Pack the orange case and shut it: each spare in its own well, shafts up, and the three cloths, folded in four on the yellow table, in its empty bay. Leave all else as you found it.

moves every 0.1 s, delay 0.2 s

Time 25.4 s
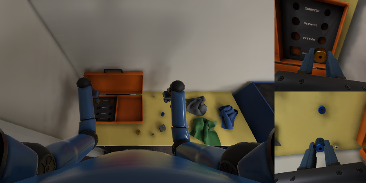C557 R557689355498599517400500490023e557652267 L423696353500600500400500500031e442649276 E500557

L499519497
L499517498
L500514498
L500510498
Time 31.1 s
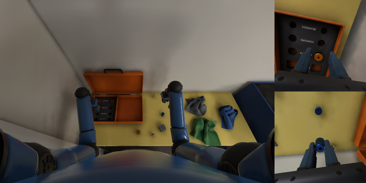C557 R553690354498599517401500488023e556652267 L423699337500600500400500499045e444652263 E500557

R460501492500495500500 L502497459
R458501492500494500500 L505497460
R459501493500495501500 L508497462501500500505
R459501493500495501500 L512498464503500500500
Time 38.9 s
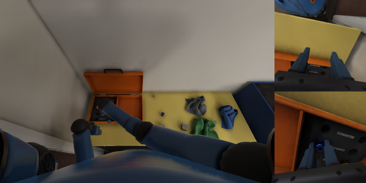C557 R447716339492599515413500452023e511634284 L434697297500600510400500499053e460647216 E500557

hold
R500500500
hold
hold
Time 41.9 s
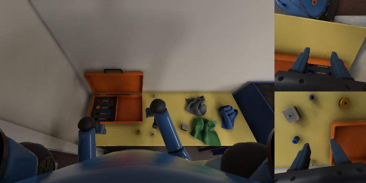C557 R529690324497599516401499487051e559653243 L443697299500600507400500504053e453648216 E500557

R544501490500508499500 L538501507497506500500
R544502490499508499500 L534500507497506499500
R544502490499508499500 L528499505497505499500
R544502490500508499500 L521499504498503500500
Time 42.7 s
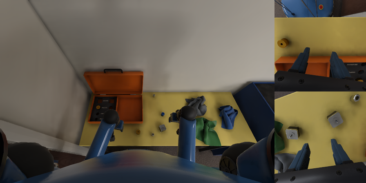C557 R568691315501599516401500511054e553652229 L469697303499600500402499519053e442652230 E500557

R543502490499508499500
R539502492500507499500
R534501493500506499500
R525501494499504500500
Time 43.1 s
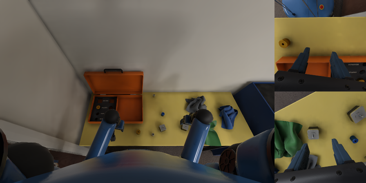C557 R587692311503599515402500522058e548652233 L470697304500600500402500519053e442652230 E500557

R517501496499503500500
R509500498
hold
hold
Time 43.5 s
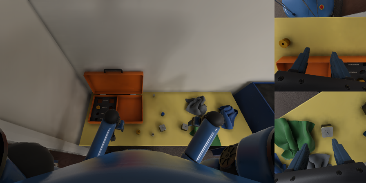C557 R598692308504599514404499528058e548653238 L470697304500600500402500519053e442652230 E500557

hold
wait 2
B500494500
B500482500
B500470501
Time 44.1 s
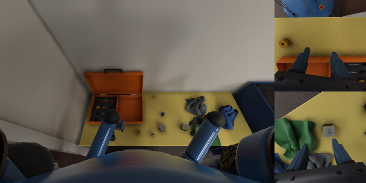C557 R599692308504599514404500529058e549653238 L470697303500600500402500519053e442652230 E500557

B501461501
B501456500
B500455500
B500460501
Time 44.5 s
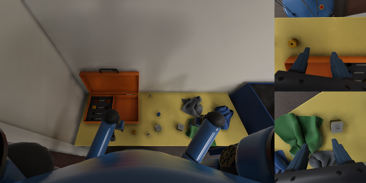C557 R600692308505599514404500529058e550653239 L471697304500600500402501519053e443652230 E500557

R497498500 B501468501
B501479500
B500490500
hold
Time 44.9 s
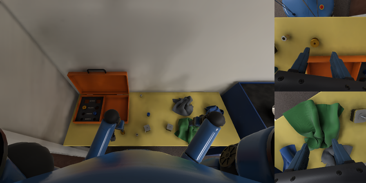C557 R598693308504599514404499529058e547653239 L469697304499600500402499519053e440652230 E500557

hold
hold
hold
hold
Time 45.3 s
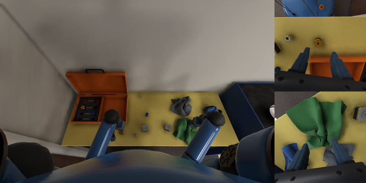C557 R599692308504599514404500529058e548653238 L470697303500600500402500519053e441652230 E500557

hold
hold
hold
L500507500500499500500
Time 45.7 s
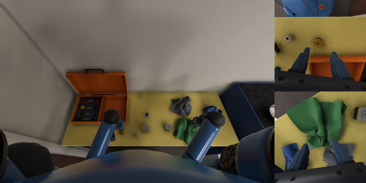C557 R599692308504599514404500529058e548653238 L470697303500600500402500519053e441652230 E500557

L502514499500498500500
L503519499500497500500
L504522499500496500497
L504523499500495500500
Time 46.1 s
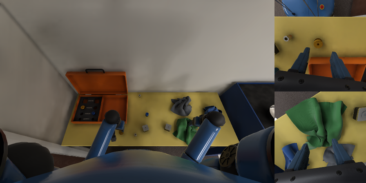C557 R599692308504599514404500529058e549653239 L471699304500600500402500518053e442652230 E500557

L503523500501496499500
L502522500501497499500
L501520499
L501516500
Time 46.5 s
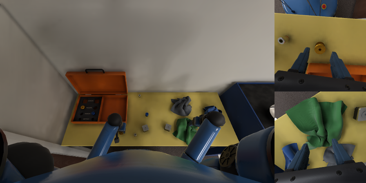C557 R599692308504599514404500529058e549653238 L472711303500600500401500511052e441651230 E500557

L500512500
L500507500
hold
hold
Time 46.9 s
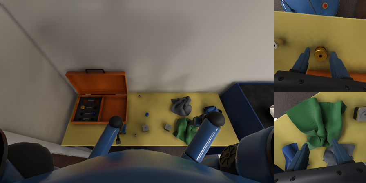C557 R599692308504599514404500529058e549653239 L472718303500600500400500510050e441652230 E500557

L500499500500500500494
hold
hold
hold
L500500500500500500494
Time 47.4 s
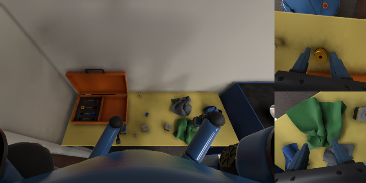C557 R599692308504599514404500529058e549653239 L472719303500600500400500510050e441652230 E500557

hold
L500500500500500500494
hold
L500499500500500500494
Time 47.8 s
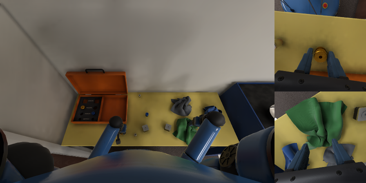C557 R599692308504599514404500529058e549653238 L472719303500600500400500510038e441652230 E500557

hold
hold
hold
L500492500500500500494
L500483500
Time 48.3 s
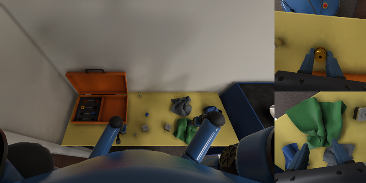C557 R599692308504599514404500529058e549653238 L472719303500600500400500510031e441652230 E500557

L500475500
L500469500
L497465502
L493466506
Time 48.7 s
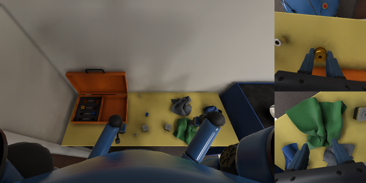C557 R599692308504599514404500529058e549653238 L472712303500600500400500510031e441651229 E500557

L485476513500499500500
L477487520
L471495525500498501500
L468499527500498501500
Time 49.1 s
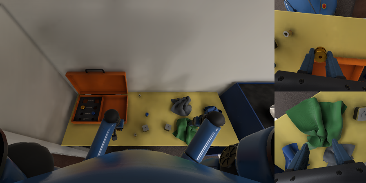C557 R599692308504599514404500529058e549653239 L469699306501600500400501509031e443652231 E500557

L466500528500498501500
L466500528
L466500528500498501500
L466500529
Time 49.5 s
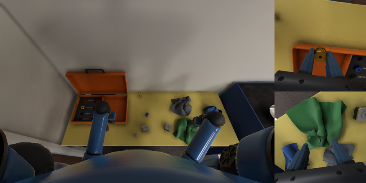C557 R599692308504599514404500529058e549653238 L455697317501600500400501506031e448653239 E500557

L467500529501499500500
L467500529501498500500
L466499528500498501500
L466499528500498501500
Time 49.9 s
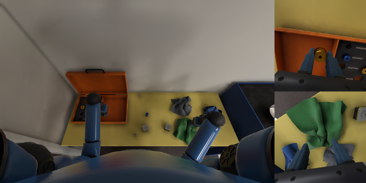C557 R599692308504599514404500529058e549653238 L442698328501600500400501504031e448654252 E500557

L468500527
L470501526500498500500
L475505521
L482510515
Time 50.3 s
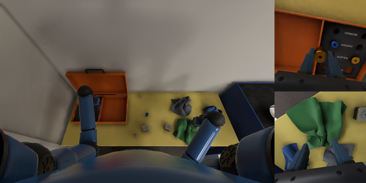C557 R599692308504599514404500529058e549653238 L425698342501600500400501501031e444652266 E500557

L489516510501500501500
L493519507
L495518505
L497513503
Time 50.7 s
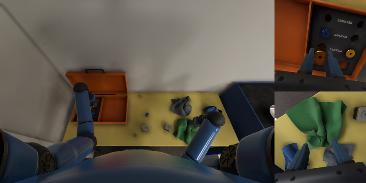C557 R599692308504599514404500529058e549653238 L417703349501600500400501500031e441650274 E500557

L499507501
hold
L500499500
hold
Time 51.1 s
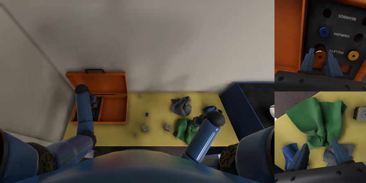C557 R599692308504599514404500529058e549653238 L415709351500600500400500500031e440649275 E500557

hold
L500503499
L500506499
L500507499
L500506499
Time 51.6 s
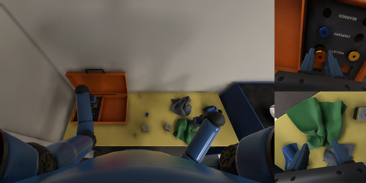C557 R599692308504599514404500529058e549653238 L415710351500600500400500500031e440649275 E500557

L500504499
hold
hold
hold
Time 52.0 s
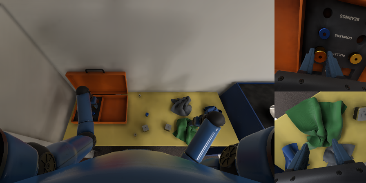C557 R599692308504599514404500529058e549653238 L415712351500600500400500500031e440649275 E500557

L501500500
L501502499
L501503499
L501503500
L501502500
hold
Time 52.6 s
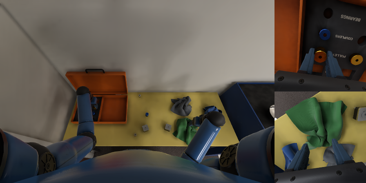C557 R599692308504599514404500529058e549653238 L415714351500600500400500500031e440649275 E500557

hold
hold
L500501499
L500503499
L500504499
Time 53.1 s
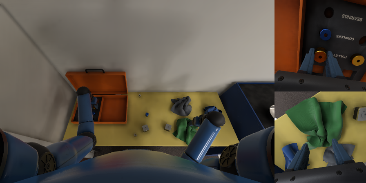C557 R599692308504599514404500529058e549653238 L416714351500600500400500500031e440649275 E500557

L500503499
L500503499
L500503499
L500502499
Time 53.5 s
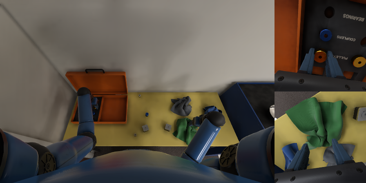C557 R599692308504599514404500529058e549653238 L415716351500600500400500500031e440649275 E500557

hold
hold
L500500499500500500510
L500499499
hold
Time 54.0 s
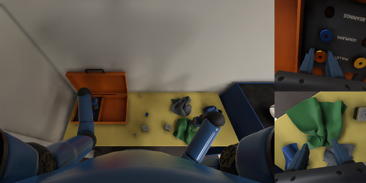C557 R599692308504599514404500529058e549653238 L415717351500600500400500500031e440649275 E500557

hold
hold
hold
hold
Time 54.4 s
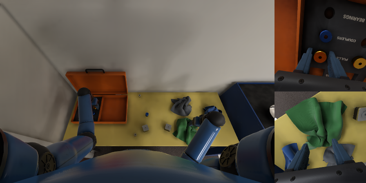C557 R599692308504599514404500529058e549653239 L415717351500600500400500500041e440649275 E500557

hold
hold
L500492500
L500483500
L500475500
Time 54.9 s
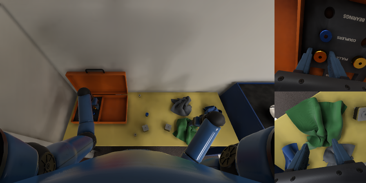C557 R599692308504599514404500529058e549653238 L415716350500600500400500500041e440649275 E500557

L502471499
L508471495
L515476490499501500500
L525485484499503500500
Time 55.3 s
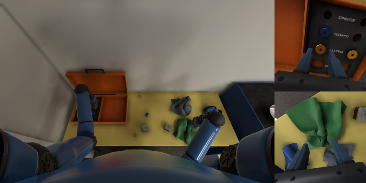C557 R599692308504599514404500529058e549653238 L416706351500600501400500500041e440649274 E500557

L533494480500504500500
L537498478500505500500
L537499477500505499500
L537499477499504499500
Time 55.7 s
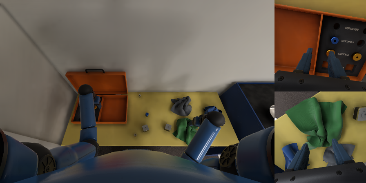C557 R599692308504599514404500529058e549653238 L428699343499600500400499504041e444652267 E500557

L537499477499504500500
L537499478500504500500
L537499477500504499500
L537499477500505499500
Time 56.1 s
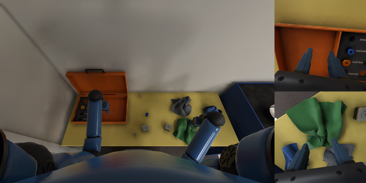C557 R599692308504599514404500529058e549653238 L445698333499600500401499511041e448653256 E500557

L537499477500505499500
L537499477499504499500
L537499478499504499500
L537499478500504500500
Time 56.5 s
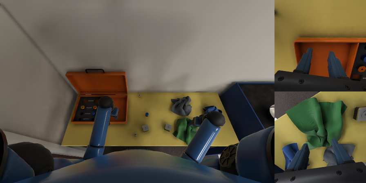C557 R599692308504599514404500529058e549653239 L461698323500600500402500518041e448654246 E500557

L537499477500504500500
L538500477500505499500
L537500478500504499500
L535505478499503499500
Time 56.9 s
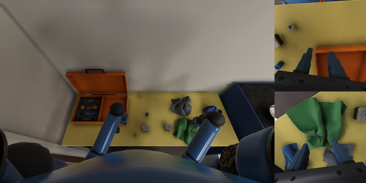C557 R599692308504599514404500529058e549653238 L478697313499600500403499524041e446653241 E500557

L532510478499503499500
L526514481
L520516484
L515514488
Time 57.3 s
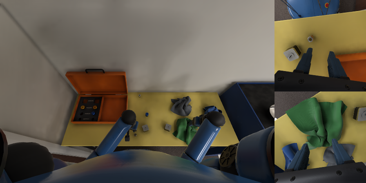C557 R599692308504599514404500529058e549653238 L493700303499600500404499529041e443653241 E500557

L510510492
L505505496
hold
hold
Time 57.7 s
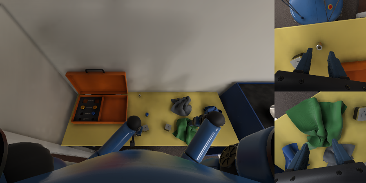C557 R599692308504599514404500529058e549653239 L498706298500600500404500529041e442653242 E500557

hold
L501507500500500500497
L501516499500500500495
L500520499
L500521500
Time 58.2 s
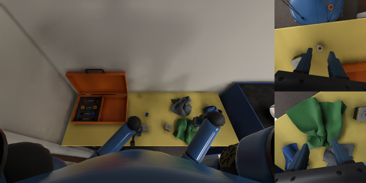C557 R599692308504599514404500529058e549653239 L499707298500600500404500529041e442653242 E500557

L500519500
L500515500
L500508500
hold
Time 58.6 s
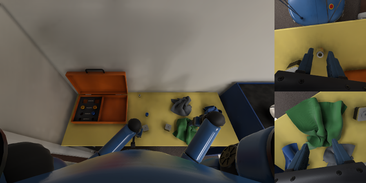C557 R599692308504599514404500529058e549653238 L499716298500600500404500529036e442653242 E500557

hold
L500500500500500500494
hold
hold
hold
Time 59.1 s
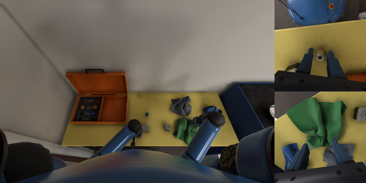C557 R599692308504599514404500529058e549653239 L499719298500600500404500529036e442653242 E500557

L500499500500500500494
hold
L500500500500500500494
hold
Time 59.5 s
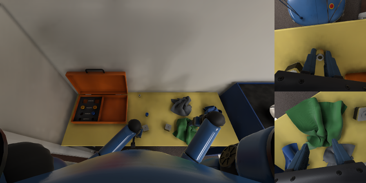C557 R599692308504599514404500529058e549653238 L499718298500600500404500529024e442653242 E500557

L500500500500500500494
hold
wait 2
L500493500
L500484500
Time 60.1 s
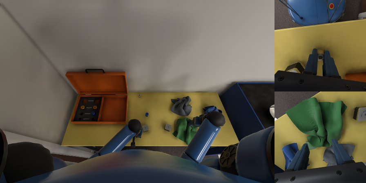C557 R599692308504599514404500529058e549653239 L499718298500600500404500529018e442653242 E500557

L500476500
L499470500
L496467500
L491469502
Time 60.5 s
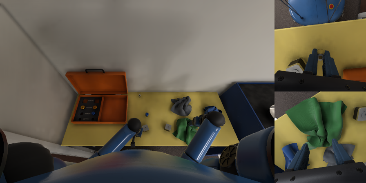C557 R599692308504599514404500529058e549653238 L499714298500600500404500529018e442653241 E500557

L480479505500498500500
L469489508500497500500
L462495510500497501500
L460498511500496501500
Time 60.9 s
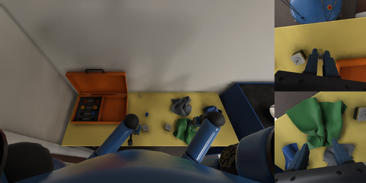C557 R599692308504599514404500529058e549653238 L494699299501600500404501528018e441653240 E500557

L459500511500496501500
L459500511501497501500
L458500511501497501500
L458499511500496501500
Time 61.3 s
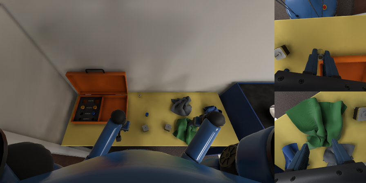C557 R599692308504599514404500529058e549653239 L477698304501600499403501523018e442652233 E500557

L458499511500496501500
L458500512501497501500
L458500512500497501500
L459499512500496501500
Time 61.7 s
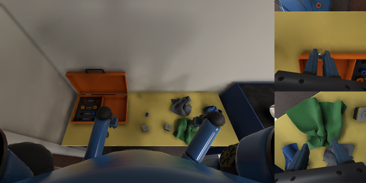C557 R599692308504599514404500529058e549653239 L458698308501600499402501518018e446652231 E500557

L459499512500496501500
L458500512500497501500
L458500511500497501500
L458500511500497501500
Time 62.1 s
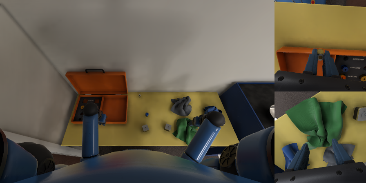C557 R599692308504599514404500529058e549653239 L440697313501600500401501512018e450653236 E500557

L458499511500496501500
L458499512500496501500
L458499512500497501500
L458499512500497501500
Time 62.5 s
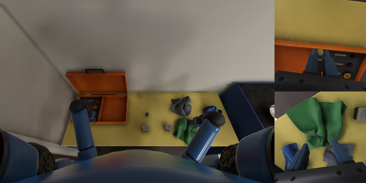C557 R599692308504599514404500529058e549653238 L421697318501600500400501507018e450654245 E500557

L459500511500497500500
L462501510500497500500
L470506509501497501500
L479511508
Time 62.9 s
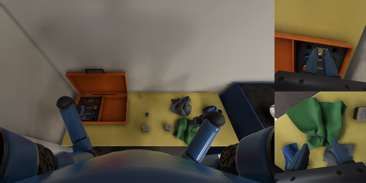C557 R599692308504599514404500529058e549653238 L405697322501600500400501503018e444653256 E500557

L486516506
L490520505
L493518505
L496513503
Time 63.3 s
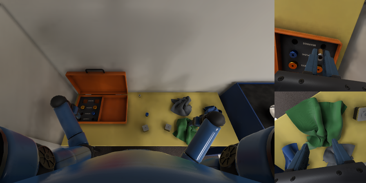C557 R599692308504599514404500529058e549653238 L393702326500600500400500500018e439652262 E500557

L498507501
hold
L500499500
hold
